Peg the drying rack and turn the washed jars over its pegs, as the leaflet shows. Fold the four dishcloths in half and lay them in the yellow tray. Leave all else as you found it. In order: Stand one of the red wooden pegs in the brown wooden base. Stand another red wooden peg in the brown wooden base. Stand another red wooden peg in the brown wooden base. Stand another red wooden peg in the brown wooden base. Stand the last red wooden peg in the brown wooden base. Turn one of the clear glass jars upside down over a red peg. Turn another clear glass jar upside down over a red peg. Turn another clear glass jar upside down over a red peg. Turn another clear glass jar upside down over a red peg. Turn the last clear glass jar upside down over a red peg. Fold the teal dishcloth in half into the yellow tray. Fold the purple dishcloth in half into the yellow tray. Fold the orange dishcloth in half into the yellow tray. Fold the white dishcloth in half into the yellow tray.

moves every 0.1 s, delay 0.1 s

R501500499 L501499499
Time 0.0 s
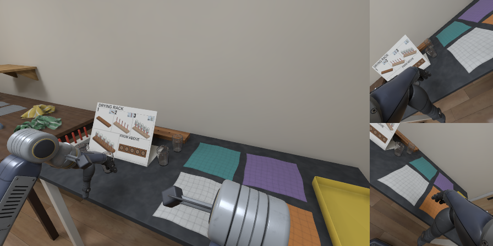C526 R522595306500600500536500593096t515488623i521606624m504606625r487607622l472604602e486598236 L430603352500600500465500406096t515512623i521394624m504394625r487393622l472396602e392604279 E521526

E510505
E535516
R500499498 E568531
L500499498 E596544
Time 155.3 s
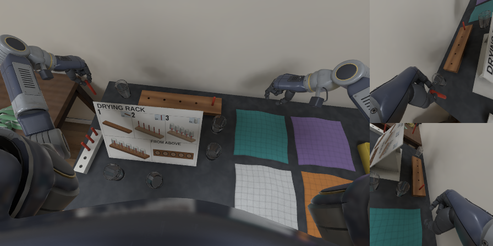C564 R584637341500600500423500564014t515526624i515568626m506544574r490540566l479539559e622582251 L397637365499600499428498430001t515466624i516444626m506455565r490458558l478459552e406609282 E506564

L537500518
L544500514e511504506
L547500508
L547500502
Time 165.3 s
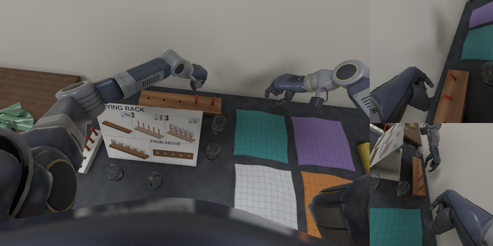C564 R584637341500600500423500564014t515526624i515568626m506544574r490540566l479539559e621582251 L513656373502600501423502436013t515473624i515434625m506456574r490460566l478461560e427595311 E506564

L459477499e470494490
L451489499e469500484
L448496499e469501481
L448499500e472501481
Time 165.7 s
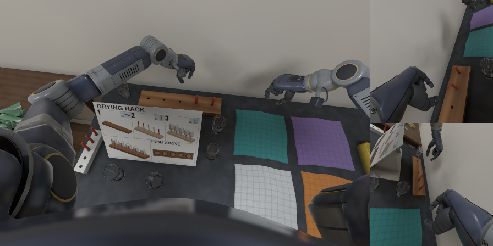C564 R584637341500600500423500564014t515526624i515568626m506544574r490540566l479539559e621582251 L499643373502600501423502436013t515473624i515434625m506456574r490460566l478461560e414592307 E506564

L449499500e476502480
L450499499e478501480
L449499500e480499481
L448499500
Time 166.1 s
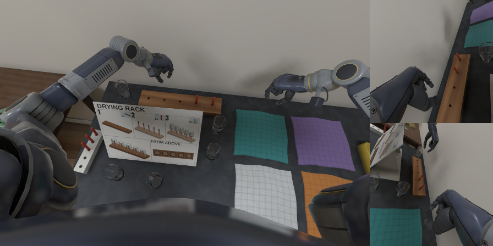C564 R584637341500600500423500564014t515526624i515568626m506544574r490540566l479539559e622582251 L474642373502600501423502436013t515473624i515434625m506456574r490460566l478461560e402593297 E506564

L449498500
L449498499499500501500
L449499499e488496487
L449499500e489495489
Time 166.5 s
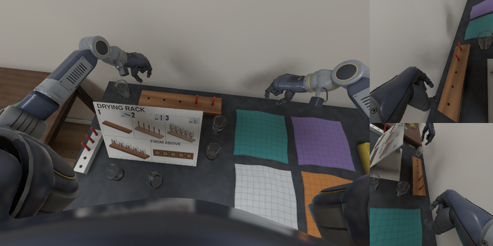C564 R584637341500600500423500564014t515526624i515568626m506544574r490540566l479539559e622582251 L451642373501600501423501436013t515473624i515434625m506456574r490460566l478461560e395593288 E506564

L449499500e491496491
L449499500e492495493
L450498499e493494494
L450498497e494494496
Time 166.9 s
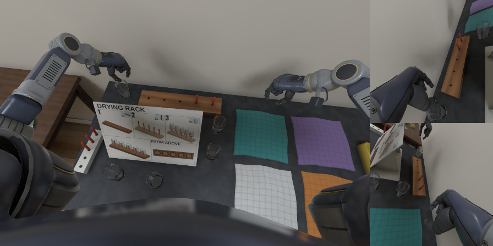C564 R584637341500600500423500564014t515526624i515568626m506544574r490540566l479539559e622582251 L428641373501600500423501436013t515473624i515434625m506456574r490460566l478461560e390591283 E506564

L450499493e494495494
L452500487e493496491
L458500482500495501500
L466501479499490502500
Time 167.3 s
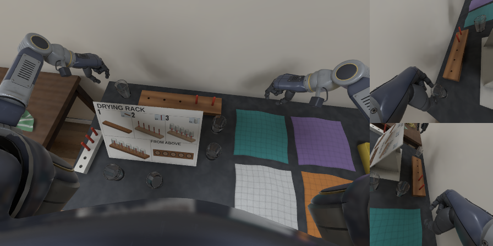C564 R584637341500600500423500564014t515526624i515568626m506544574r490540566l479539559e622582251 L406641370501600500423501436013t515473624i515434625m506456574r490460566l478461560e387589279 E506564

L475501477499487502500
L481501477499485501500
L485501476499483501500
L488502475498483502500e496503468
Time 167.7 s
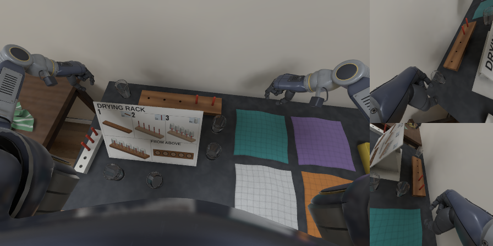C564 R584637341500600500423500564014t515526624i515568626m506544574r490540566l479539559e622582252 L394642361499600499437499423013t515473624i515434625m506456574r490460566l478461560e384592267 E506564

L491502474499483502500
L492501472499483502500
L495502470499483502500
L496502470499483502500
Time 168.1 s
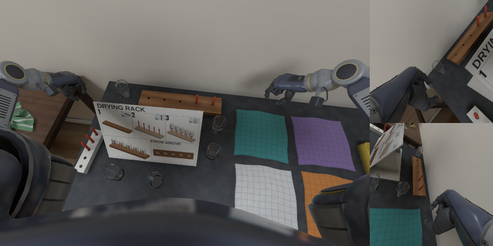C564 R584637342500600500423500564014t515526624i515568626m506544574r490540566l479539559e622582252 L389643349497600497460496409013t515473624i515434625m506456574r490460566l478461560e384594251 E506564

L497502470499483501500e508506469
L499502471499484501500e512510472
L500501478499488501500e533537487
L499501483499491501500e550553503
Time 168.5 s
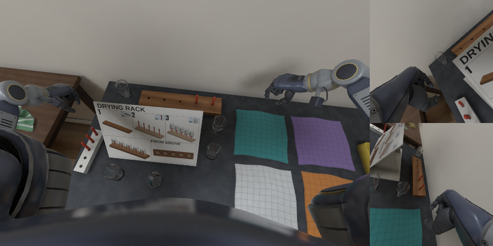C564 R584637342500600500423500564014t515526624i515568626m506544574r490540566l479539559e622582252 L388644336496600495485494401013t515473624i515434625m506456574r490460566l478461560e389599237 E506564

L499502485498492501500e549545509
L499502485498493501500e541532510
L499501482499491501500e545529511
L498502475499487501500e556528513
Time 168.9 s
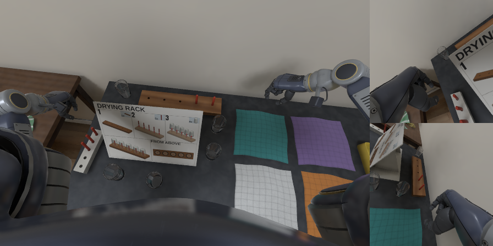C564 R584637342500600500423500564014t515526624i515568626m506544574r490540566l479539559e622582252 L387645330495600493498493400013t515473624i515434625m506456574r490460566l478461560e409618239 E506564

L498504472498484502500e556522513
L499505476498483502500e546514511
L499508479498485501500e541510510
L498514479498488501500e542507511
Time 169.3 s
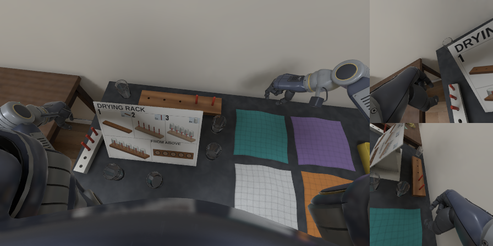C564 R584637342500600500423500564014t515526624i515568626m506544574r490540566l479539559e622582252 L386646319495599491522492403013t515473624i515434625m506456574r490460566l478461560e433628244 E506564

L498522481499492501500e542504510
L499532485
L500534491
L499527495
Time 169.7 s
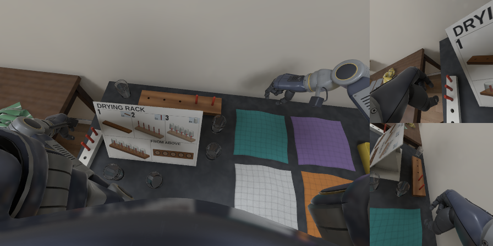C564 R584637342500600500423500564014t515526624i515568626m506544574r490540566l479539559e622582252 L386654312496599489534491406013t515473624i515434625m506456574r490460566l478461560e451630248 E506564

L499517498
hold
hold
hold
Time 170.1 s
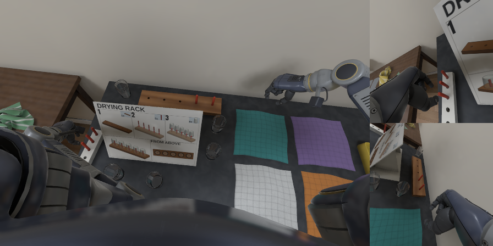C564 R584637342500600500423500564014t515526624i515568626m506544574r490540566l479539559e622582252 L386664310496599489534491406013t515473624i515434625m506456574r490460566l478461560e455630249 E506564

hold
L499503499
L499506499
L498509499
L498511498499500500500
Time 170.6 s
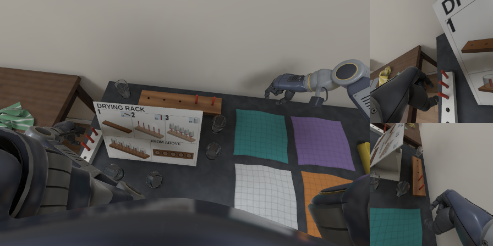C564 R584637342500600500423500564014t515526624i515568626m506544574r490540566l479539559e622582252 L386665310495599489534491406013t515473624i515434625m506456574r490460566l478461560e456630249 E506564

L499514498
L499515498
L499514498
L499512497e500500497
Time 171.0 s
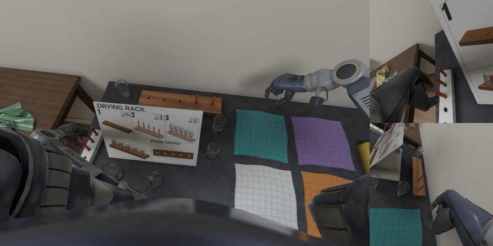C564 R584637342500600500423500564014t515526624i515568626m506544574r490540566l479539559e622582252 L385671310495599488534490406013t515473624i515434625m506456574r490460566l478461560e457630249 E506564

L499510498
L499507499
hold
hold
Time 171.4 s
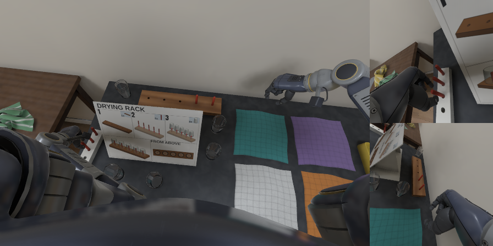C564 R584637342500600500423500564014t515526624i515568626m506544574r490540566l479539559e622582252 L385676309495599488534490406013t515473624i515434625m506456574r490460566l478461560e457630249 E506564

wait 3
L500500499
hold
hold
L499500499
hold
Lt500495500i500504500
hold
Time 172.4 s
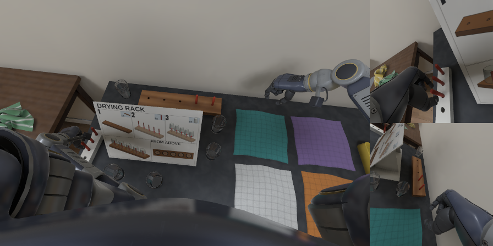C564 R584637342500600500423500564014t515526624i515568626m506544574r490540566l479539559e622582252 L385676309495599488534490406013t515473624i515434625m506456574r490460566l478461560e457629249 E506564

Lt500495500i500505500
Lt500495500i501505500
Lt500496500i501505500
Lt500496500i501505500
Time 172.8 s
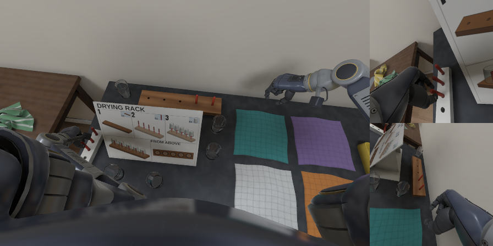C564 R584637342500600500423500564014t515526624i515568626m506544574r490540566l479539559e622582252 L385676309495599488534490406003t515466625i516440626m506456574r490460566l478461560e457629249 E506564

Lt500499500i500502500
Lt500495498i500504498m500501499r500500498l501500499
Lm500500497r500500497l501499497
Lt500494498i500505498
Li501505499m500500497r500500497l500500498
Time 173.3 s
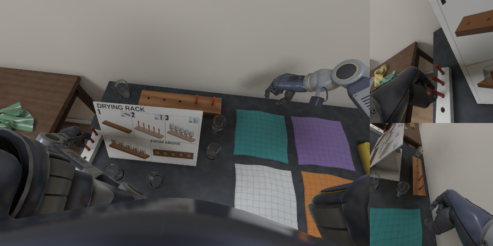C564 R584637342500600500423500564014t515526624i515568626m506544574r490540566l479539559e622582252 L385676309495599488534490406001t515464624i516442625m506456572r490460564l479461558e457630249 E506564

Lm500500497l500500498
Lr500499498
hold
L500497499
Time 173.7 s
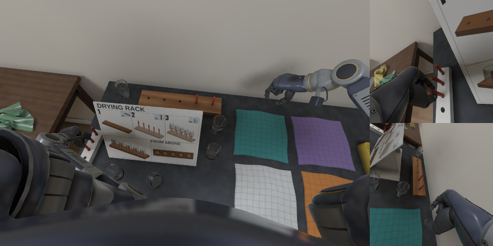C564 R584637342500600500423500564014t515526624i515568626m506544574r490540566l479539559e622582252 L385676309495599488534490406001t515464624i516442625m507456569r490460562l478460556e457629249 E506564

L500493500
L500488501
L500483501
L500480500500500499500
